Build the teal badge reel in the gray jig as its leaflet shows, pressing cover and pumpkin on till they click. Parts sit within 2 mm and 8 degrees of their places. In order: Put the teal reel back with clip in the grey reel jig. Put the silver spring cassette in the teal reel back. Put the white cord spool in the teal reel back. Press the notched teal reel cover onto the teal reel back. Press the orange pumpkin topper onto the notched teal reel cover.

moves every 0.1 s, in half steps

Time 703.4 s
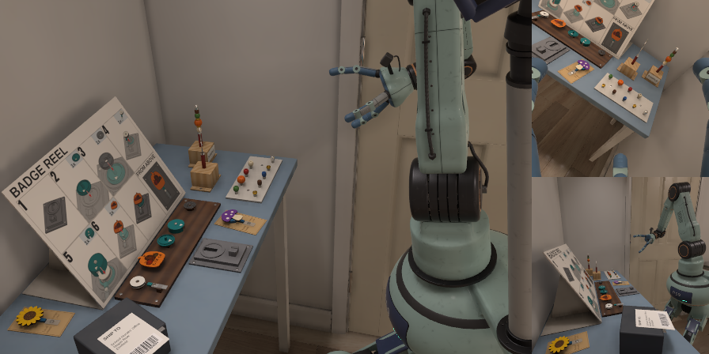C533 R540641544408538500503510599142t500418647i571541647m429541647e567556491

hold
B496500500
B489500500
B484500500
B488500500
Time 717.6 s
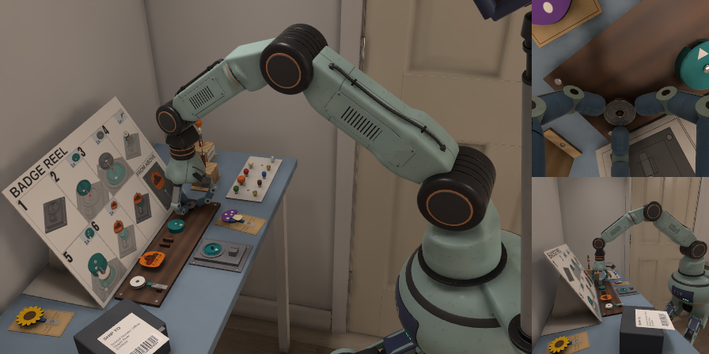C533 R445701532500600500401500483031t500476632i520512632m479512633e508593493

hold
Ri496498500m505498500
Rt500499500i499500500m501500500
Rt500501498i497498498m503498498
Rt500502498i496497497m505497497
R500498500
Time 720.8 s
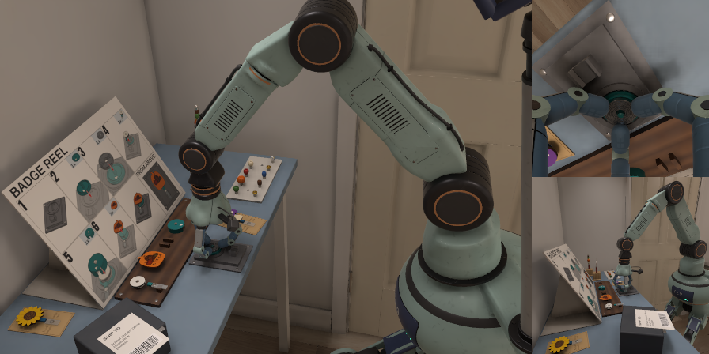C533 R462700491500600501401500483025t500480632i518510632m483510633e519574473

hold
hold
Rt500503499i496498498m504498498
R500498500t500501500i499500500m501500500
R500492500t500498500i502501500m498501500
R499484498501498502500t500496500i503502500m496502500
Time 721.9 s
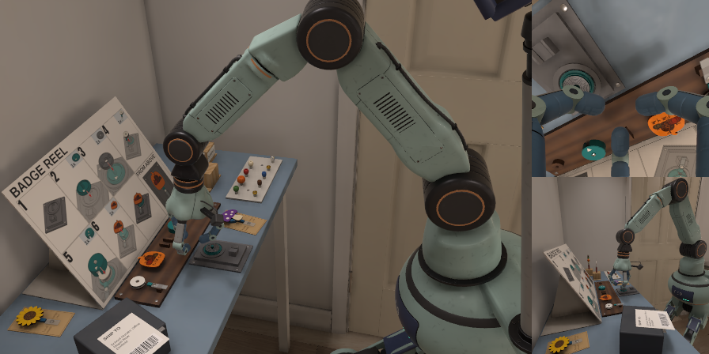C533 R450690482491600501404492475033t500476633i521512633m479512633e522572469

R426488441501488515500
R424494442502486517500
R427500443501486515500
R439504450501488515500
R452508462501488515500
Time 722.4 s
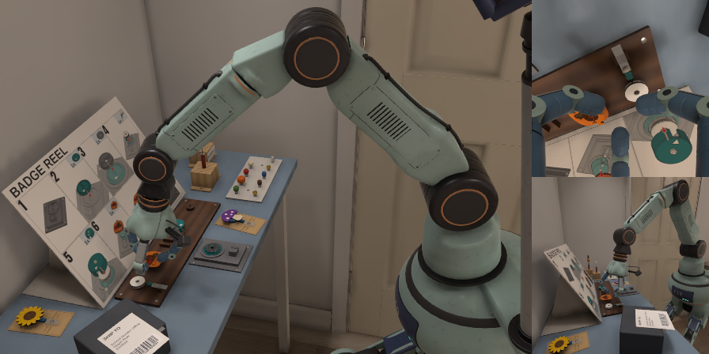C533 R431689467478598501409480463033t500476633i521512633m479512633e516577464

R470508475502490513500
R485506488501492511500
hold
R500500500
hold
hold
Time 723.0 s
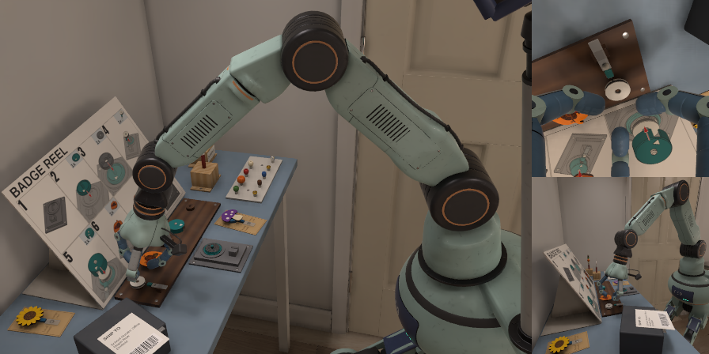C533 R428690464472596500412475459033t500476633i521512633m479512633e515578463

R494510501501498493500
R490522503500500482500
R487530502499500476500
R489528501500500473500
R494526501501500475500
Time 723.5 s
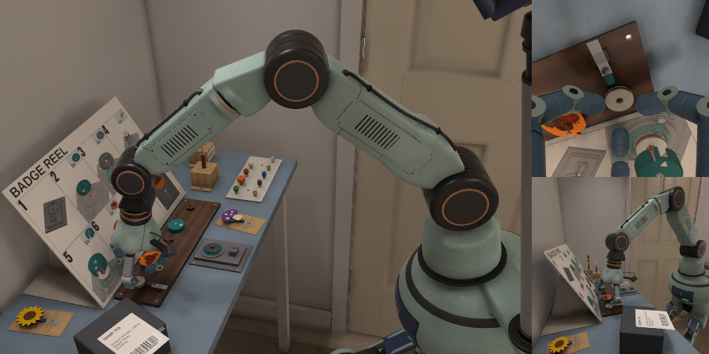C533 R426696465488599500410489459033t500476633i521512633m479512633e506587463

R496526500500500478500
R498520501499502485500
R500512500
R500504500
hold
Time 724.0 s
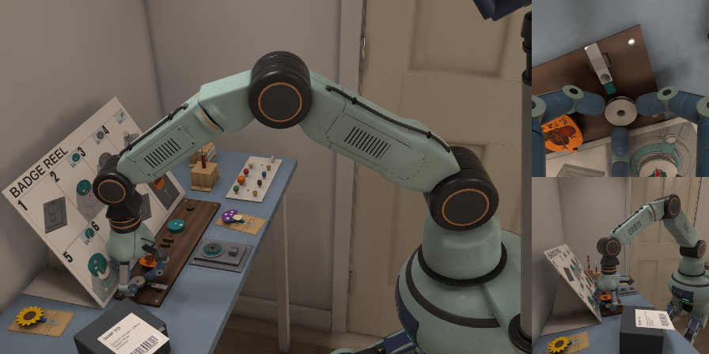C533 R426700465500600500409500459033t500476633i521512633m479512633e501594463

hold
Rt500506500i496497500m505497500
R500500500
Ri496497500m505497500
Rt500501500i498499500
Rt500500499i497498498m503498498
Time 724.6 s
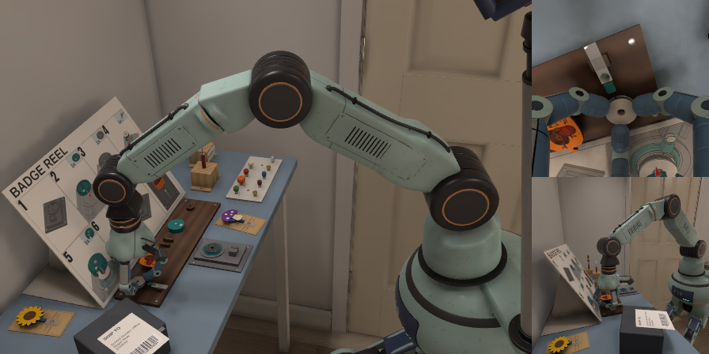C533 R426700465500600500409500459025t500480633i518510633m482510634e501594463

Rt500502497i495497496m505497496
R500498500t500502498
R500490500t500503498i494498497
R507476505t500504498i493498496m506498496
R520462512i493497496m507497496
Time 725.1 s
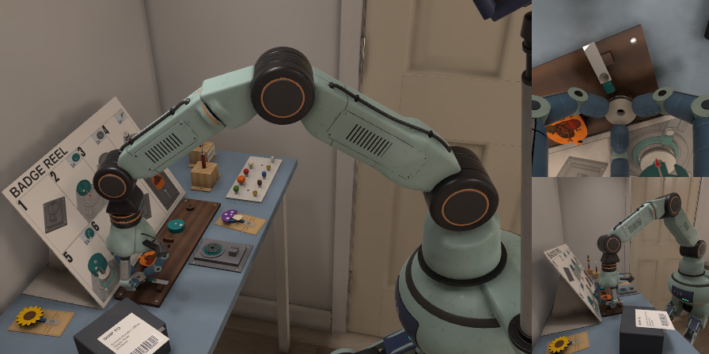C533 R427696466499600500409499459025t500480632i518510633m482509633e502592463

R541460529t500505498i492496496
R564470548t500505497i492496495m508496495
R581482560
R585492562501498497500
R583500559i491496495
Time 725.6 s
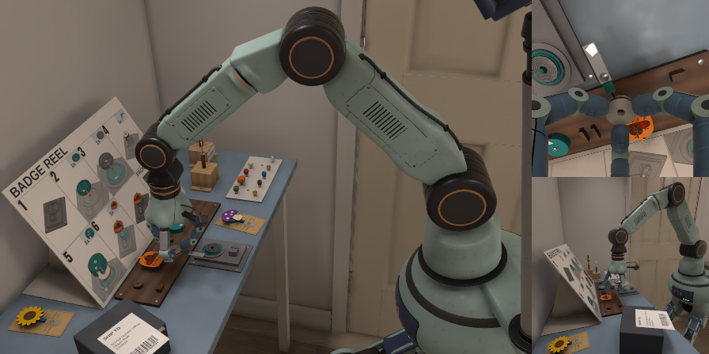C533 R447691480500600500409499459025t500480632i518510633m483510632e515578468

R581508558
R570512550
R556514539
R538514526
R519510515
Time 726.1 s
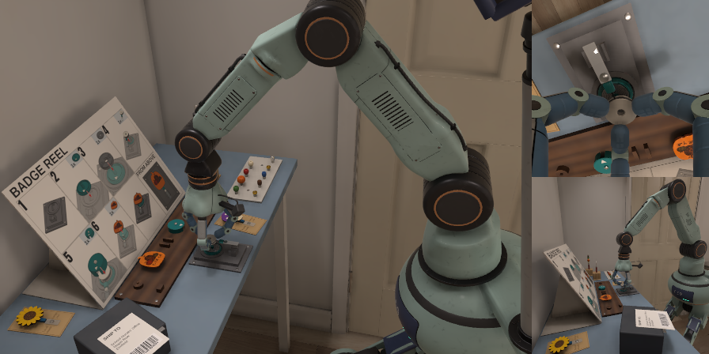C533 R462694490500600499409500459025t500480632i518510633m483510632e522572472

R508506507
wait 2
R500500500
hold
R500504500
R498508501498502501500
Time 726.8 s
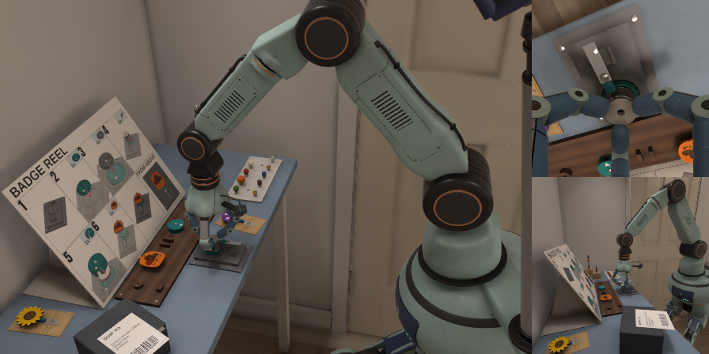C533 R463695491500600500409500459025t500480632i518510633m483510632e522572472

R498512501497502499500
R500512500499502498500
R500512500499502498500
R500512500
R500512500
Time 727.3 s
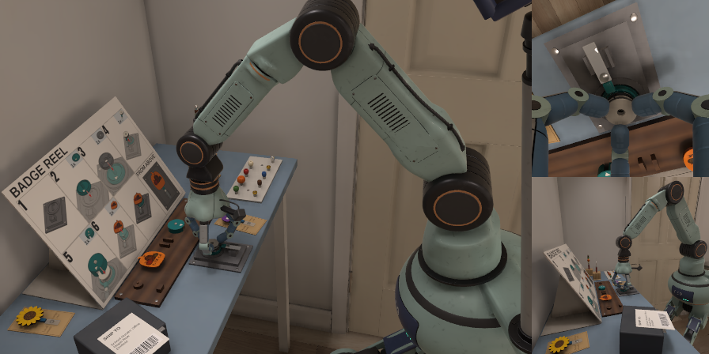C533 R462698491501600498408500460025t500480632i518510633m483510632e520574473

R500510500
hold
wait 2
Rt500502499i495498497m504498498
R500498500t500501500i499500500m501500500
R500492500t500498500i502501500m498501500
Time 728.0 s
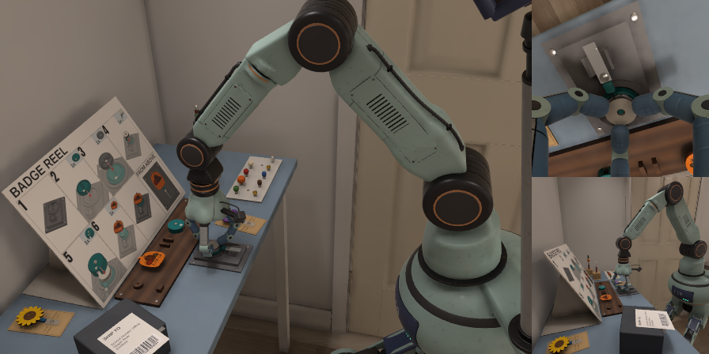C533 R462699491501600498408500460025t500480632i518510633m483510633e519574473

R498484501501502502500t500495500i504502500m496502500
R493470508501506506500t500491500i508505500m492505500
R483458520503510510500i506504500
R464460536504512513500
R447470551505514515500
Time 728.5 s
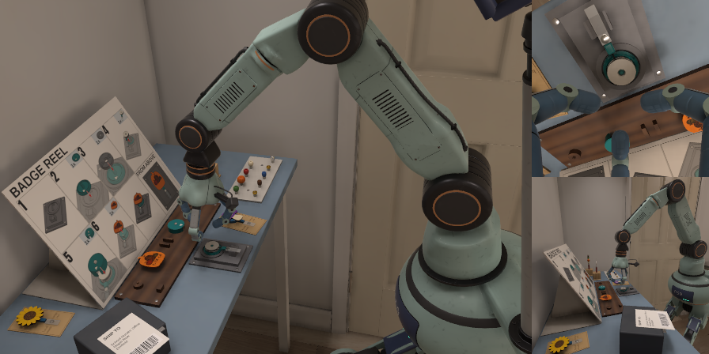C533 R456690497493600501406493467042t500471632i525514633m475514633e523571473

R440486559505516515500
R437496561505518518500
R447504551505516518500
R460508540504514516500
R475510526503512514500
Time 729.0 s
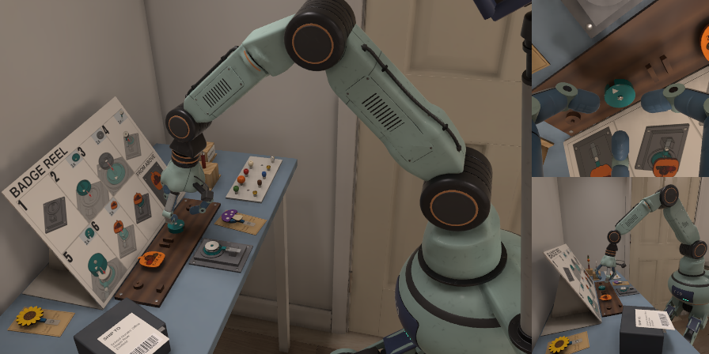C533 R442690511479598507404480481043t500471632i526515633m474515633e519576479

R488510515504510512500
R496506504502506508500
R498502501
hold
hold
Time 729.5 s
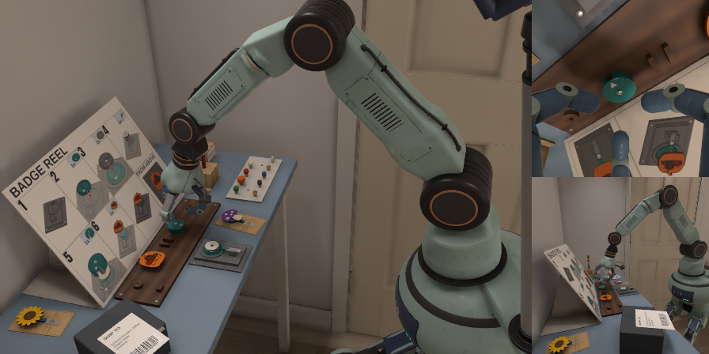C533 R441691512475596508404476485043t500471632i526515633m474515633e518576479

R496510500498500492500
R490522503496500484500
R488528504494500479500
R490528503491500478500
R492528502491500478500
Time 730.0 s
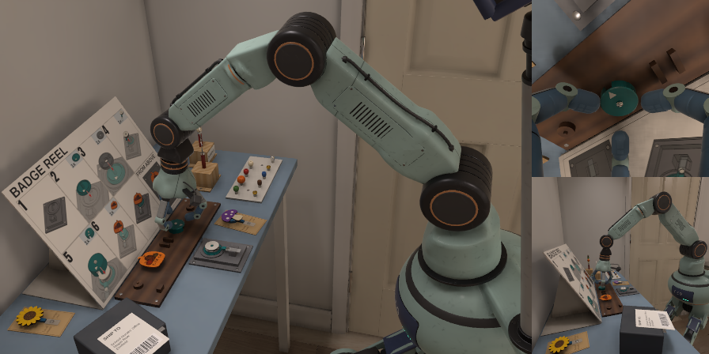C533 R439697512491600503401492486043t500471632i526515633m474515633e511584482

R496526502494500479500
R498518501496500487500
R498510501497500495500
R500504500
R500502500
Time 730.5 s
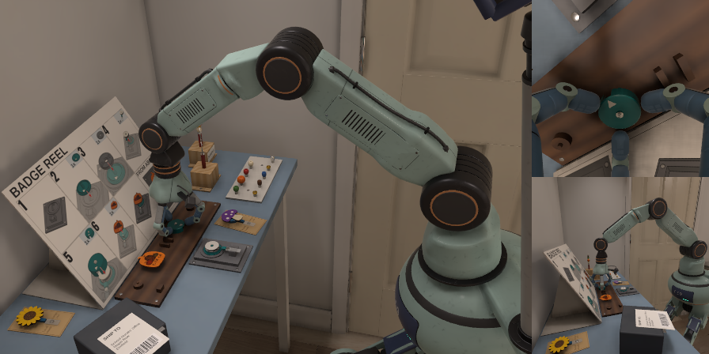C533 R439701513500600500401500486043t500471632i526515633m474515633e506591484

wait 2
Rt500506500i495498500m505497500
hold
Ri495497500
Rt500498500i500499500m501500500
Rt500501498i496497497m505497497
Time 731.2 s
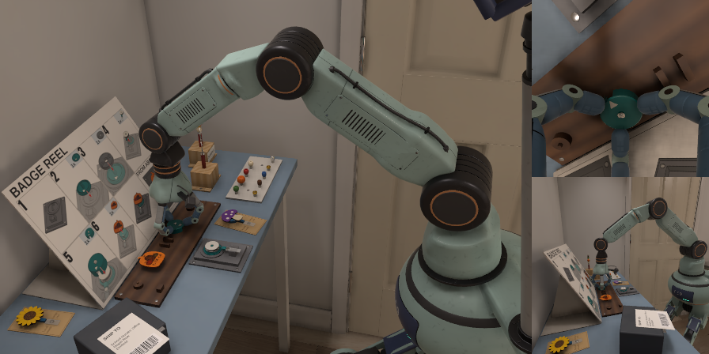C533 R439701513500600500401500486035t500475633i522513633m478513633e506591484

Rt500502498i495497497
R500498500t500503499
R500490500t500503499m504498498
R506476495t500504499i495497498m505497498
R515460486t500504498i494497497m506497497
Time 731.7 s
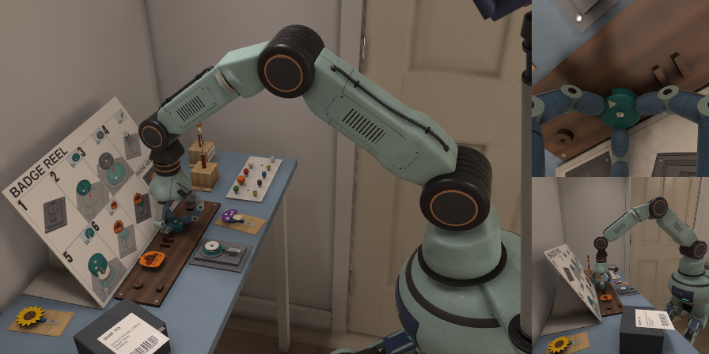C533 R439698512500600500401500486034t500475632i522512632m479512632e507589484

R534456470500498500500t500505498i493496497m507496497
R557464449i492496496m507496496
R568478435t500506497i492495496m508496496
R571492433t500507496i491495495m509495495
R564506441499498498500
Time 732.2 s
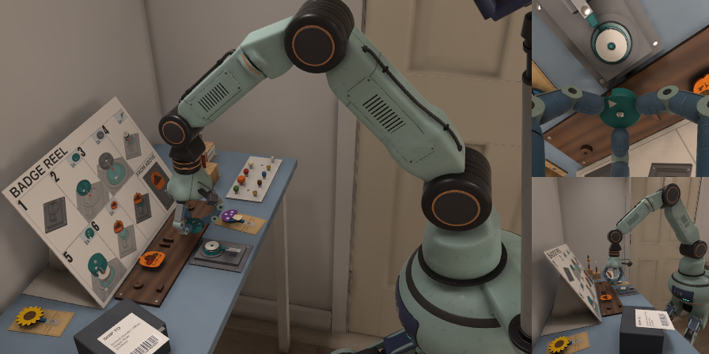C533 R454690498499600500401499485033t500475632i521512632m479512632e519574475

R547514456t500508496i490494494m510494494
R531514469
R518510482
R508508494
hold
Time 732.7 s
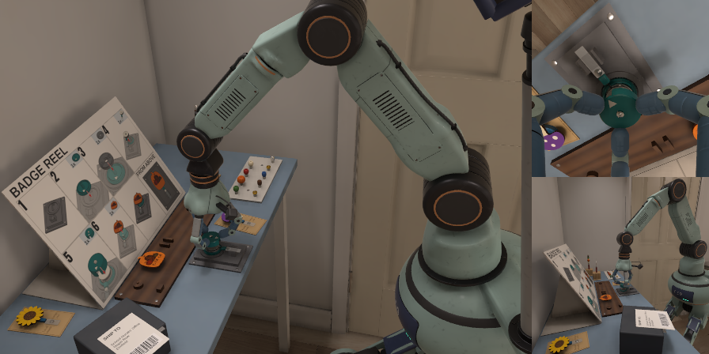C533 R462693491500600500401500484033t500475632i521512632m479512632e523571472

R500500500
hold
hold
R500508500
R500516500
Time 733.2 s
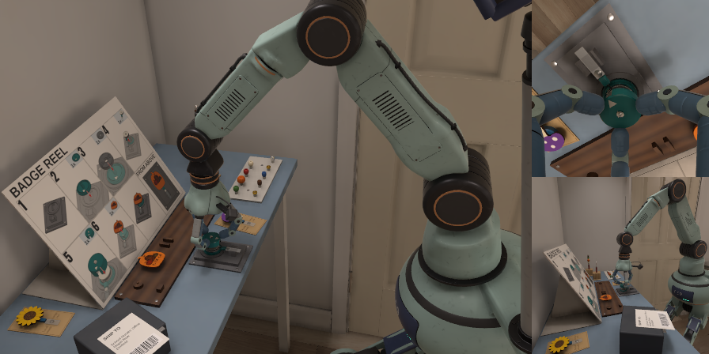C533 R462694491500600500401500484033t500475632i521512632m479512632e522572472

R500518500
R500516500
R500512500
R500510500
R500510500
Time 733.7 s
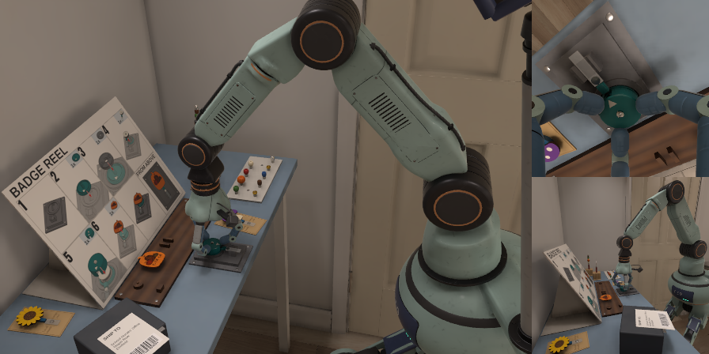C533 R462698491500600500401500484033t500475632i521512632m479512632e520573473

R500510500
R500512500
R500516500
R500520500
R500522500
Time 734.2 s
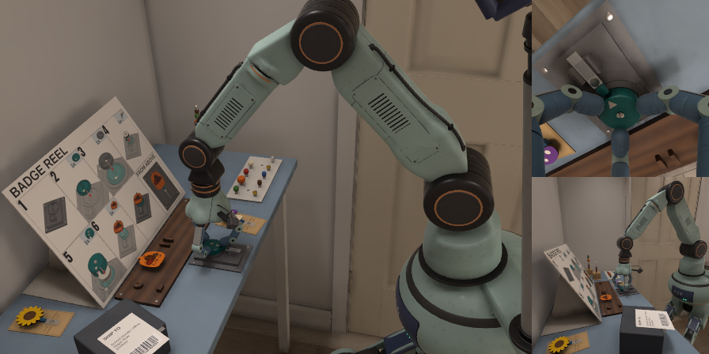C533 R462699491499600500401499484034t500475631i522512631m479512631e520574473

hold
R500518500
R500510500
R500500500
R500500500
hold
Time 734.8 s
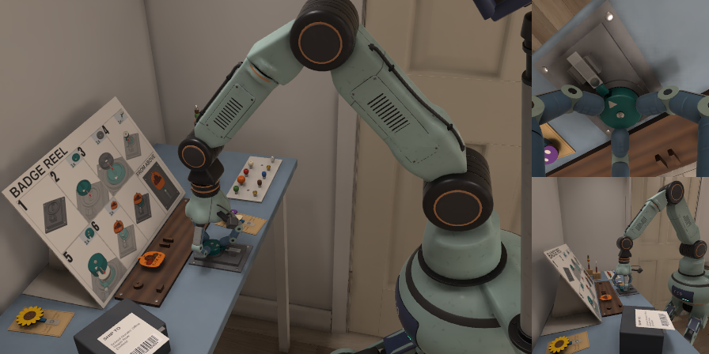C533 R462699491500600500401500484033t500475632i521512632m479512632e520574473

hold
R500500500t500504498i494497497m506497497
R500498500t500499500i500499500m501500500
R500492500t500498500i502501500m498501500
R497484499501502502500t500495500i504502500m496502500
R489470496502506504500t500493502i507504502m493504502
R475458490502508508500i506504502m494504502
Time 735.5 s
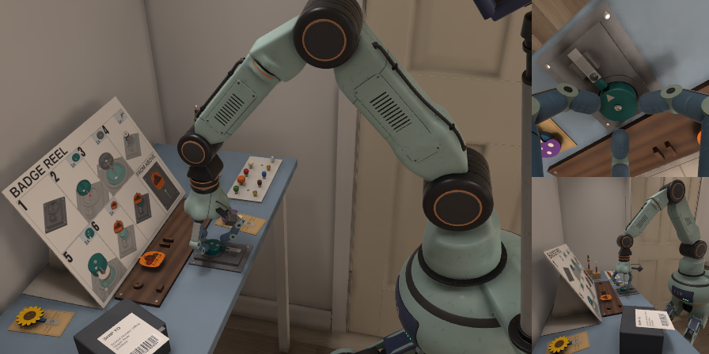C533 R461695490499600501401499486042t500470632i525514632m476514632e522572472

R448458481500512513500
R428470476499514516500
R417484472499514516500
R413494470500516518500
R427502474500516518500
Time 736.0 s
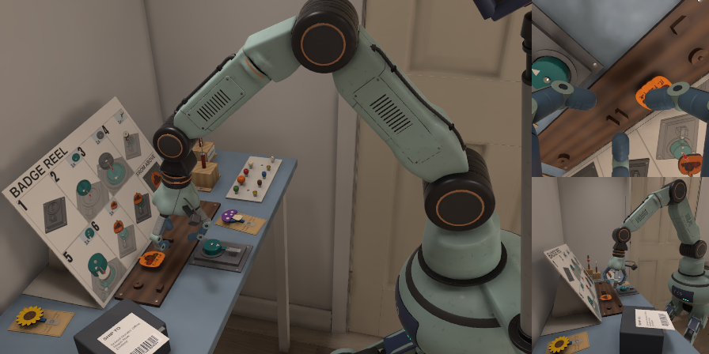C533 R442688484485599502401485499050t500467634i529517634m472517634e519574469

R444508481498514519500
R465510488499512516500
R481508494499508512500
R494504496499504507500
R500502500
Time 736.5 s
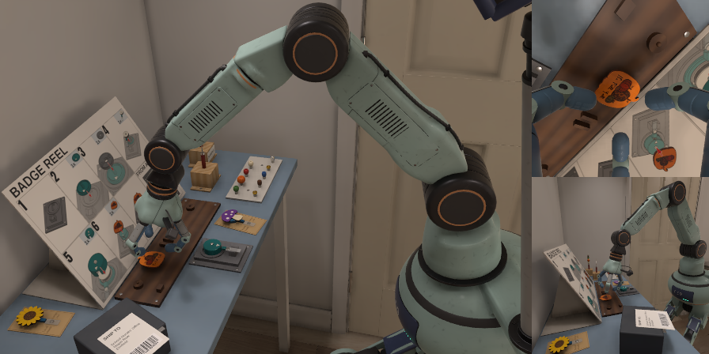C533 R432690481474596504404474508050t500467634i529517634m472517634e516576468

hold
hold
R495510503498500492500
R490522503498500483500
R488528504498500479500
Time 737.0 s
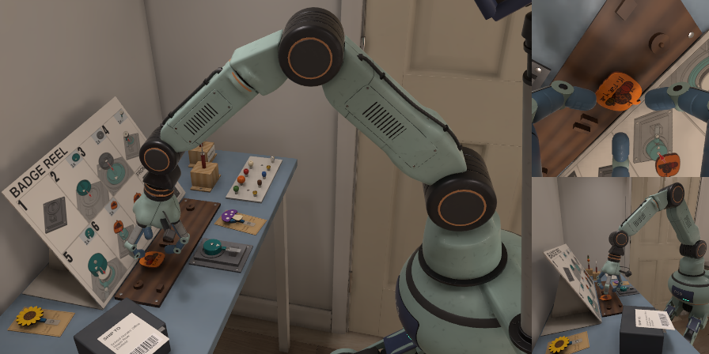C533 R432692481480598503403479509050t500467634i529517634m472517634e513579469

R490526503496500475500
R494526501496500475500
R496526500498500479500
R497518499498500487500
R498512501499500494500
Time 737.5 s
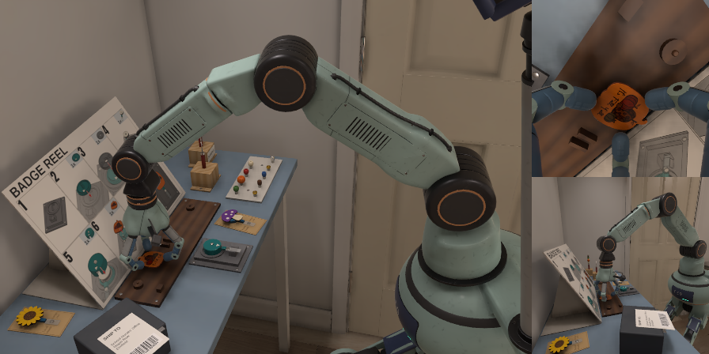C533 R430699482499600500400499509050t500467634i529517634m472517634e504590470

hold
R500502500
hold
hold
Rt500505499i496497499m504497499
hold
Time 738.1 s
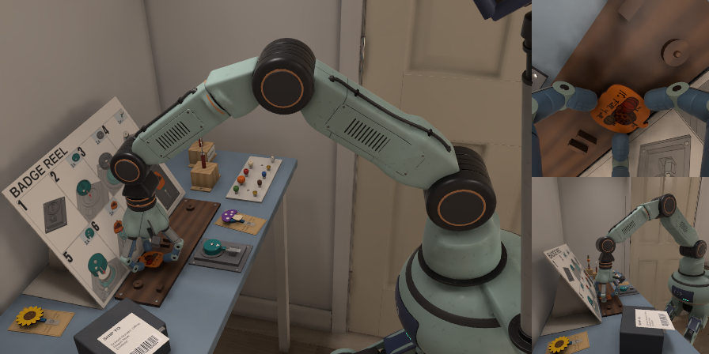C533 R430700482500600500400500509046t500469633i527516634m473516634e503591470

Ri496498499
Rt500499500i499500500m500500499
Rt500501499i496499498m503499498
hold
R500500500t500503498i495498497m505498497
R500492500i495497497m505497497
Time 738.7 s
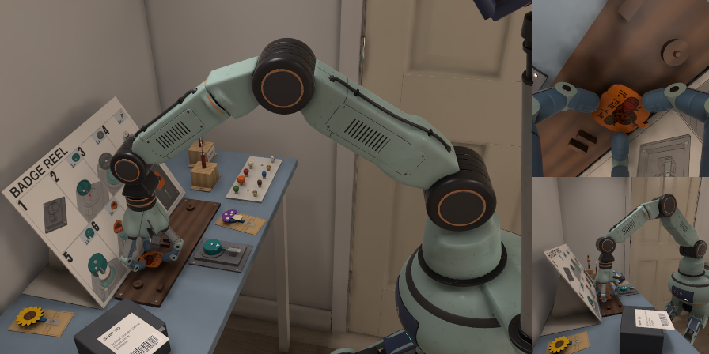C533 R430699482500600500400500509045t500470633i526515633m474515633e504591470

R503482501t500504498i494497497m506497497
R513468504i493496497m507496497
R529458508t500505498i492496496
R545464513t500506497m508495496
R558476518
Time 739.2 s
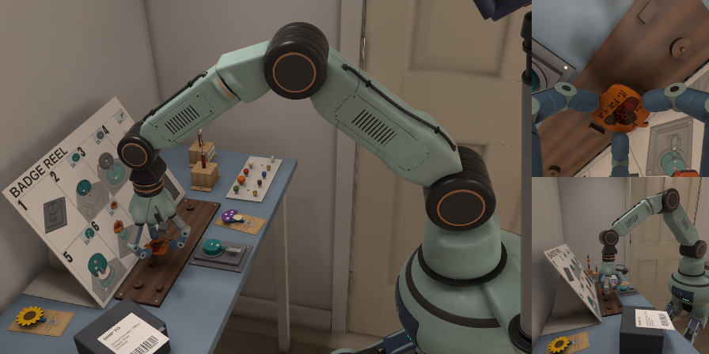C533 R436691484499600500400499509045t500470633i527515633m474515632e510583470

R564486520
R566494520
R565502519
R565508519
R561512519
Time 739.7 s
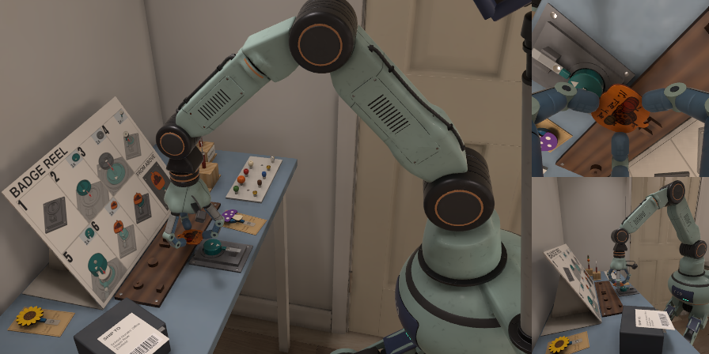C533 R454690489499600500400499509045t500470632i527515633m474515632e520573471

R550514515
R531514509
R515510504
R505506502
R501502502
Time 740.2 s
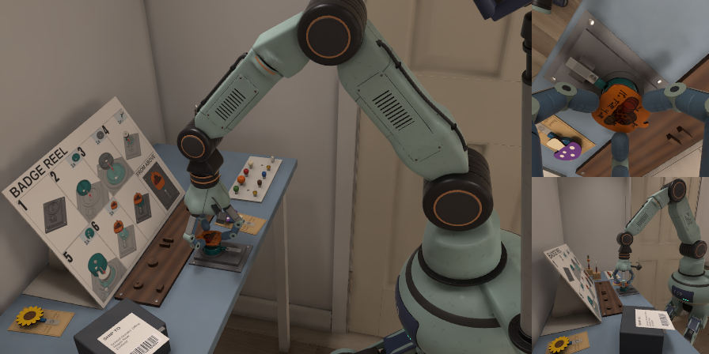C533 R462693491500600500400500509045t500470632i527515633m474515632e523571472

hold
hold
R500506500
R502514499498502501500
R500514500
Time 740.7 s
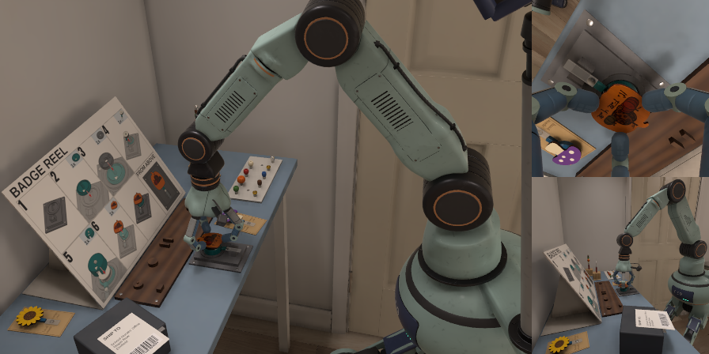C533 R462695491499600499400500510045t500470632i527515633m474515632e522572472

R500510500
R500510500
R500512500
R500512500
R500518500
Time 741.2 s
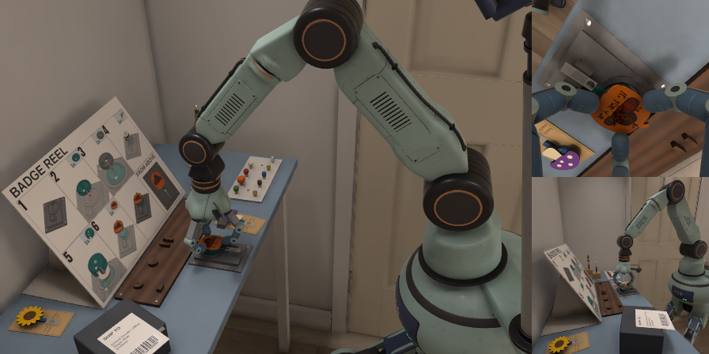C533 R462697491499600499400499510045t500470631i527515632m474515632e521573473

R500522500
R500524500
hold
R502518499
R502508499
R502500499
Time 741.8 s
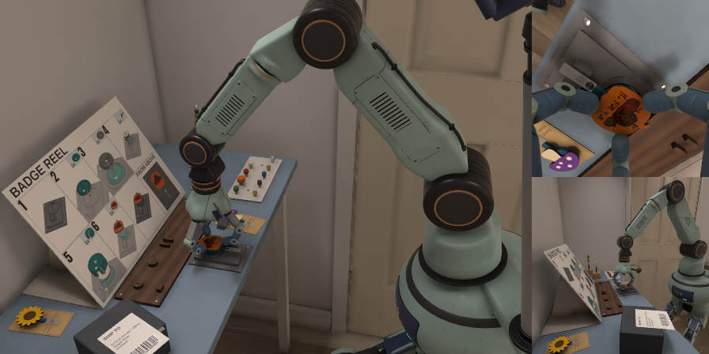C533 R462697491499600500400499510045t500470631i527515631m474515631e521573473

R500498500
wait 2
R500500500t500504498i493496497m506496497
R500498500t500501499i498499499m502499499
R500492500t500499500i501501500m499501500
R500482500t500497501i503502503m497502503
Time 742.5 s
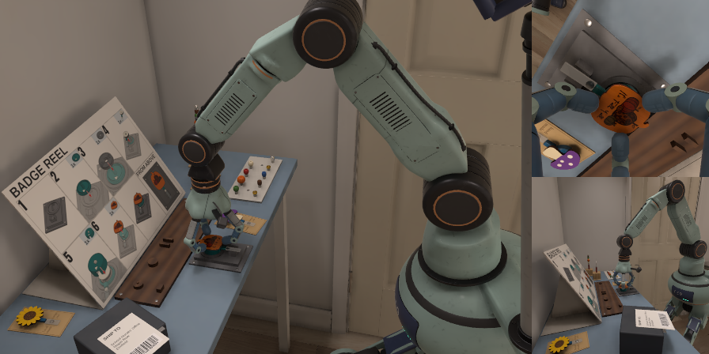C533 R462696491499600499400499510045t500470632i527515632m474515632e522572473

R502464499t500495504i505503506m495503506
R502446499499500503500t500491509i508505510m492504510
R504434500502500508500t500493509m494503508
R508426498504500512500
R510424497505500515500m499501502
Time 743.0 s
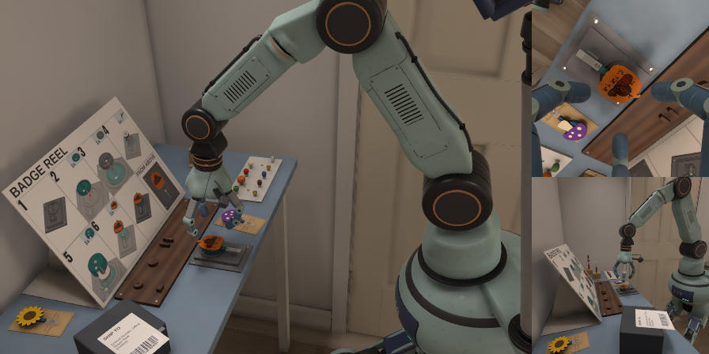C533 R463681491494600501401494510065t500460642i536520642m465520642e532565470

R512426496505500518500t500498502
R514432497505500518500t500499500
R514442497505500515500t500499500
R508460498504500513500
R504476498504500512500
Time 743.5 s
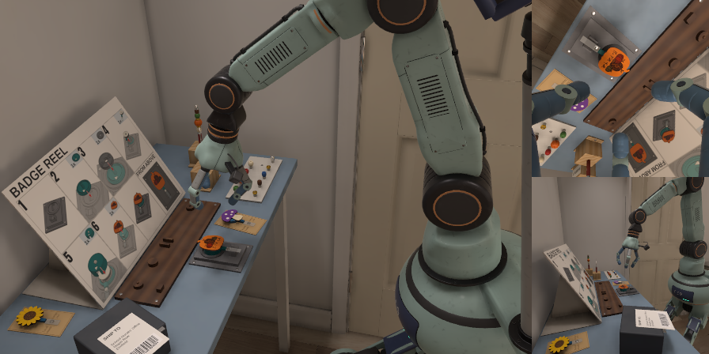C533 R466664490478597505403478509066t500459643i536521643m464521643e549557465

R502490499502500508500
R502498499
hold
hold
hold
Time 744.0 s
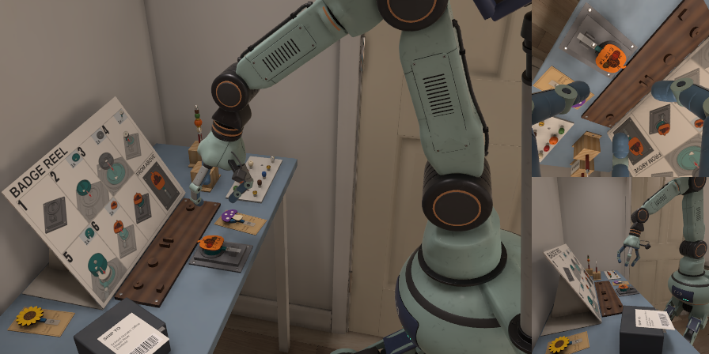C533 R466663490475597506404474509066t500459643i536521643m464521643e552556464

hold
hold
hold
hold
hold
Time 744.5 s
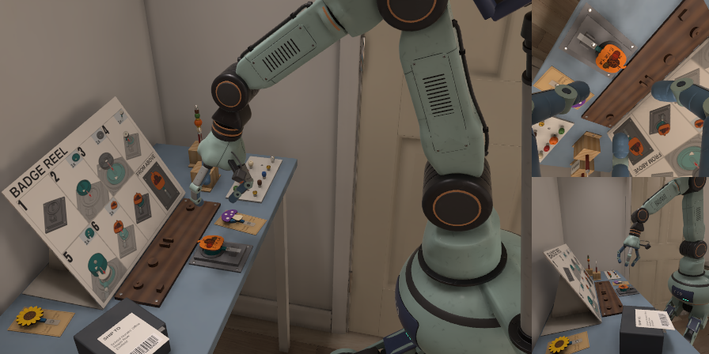C533 R466663490475597506404474509066t500459643i536521643m464521643e552556464

done
